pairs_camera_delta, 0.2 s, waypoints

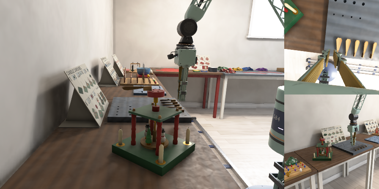R 205 7 1096, -3 97 24, -4 -24 97, 17. Camera 381, 3 -97 -22

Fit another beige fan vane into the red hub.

position x=+19 y=+44 z=+51 rotation rx=+0.7 ry=+1.3 rz=+0.0
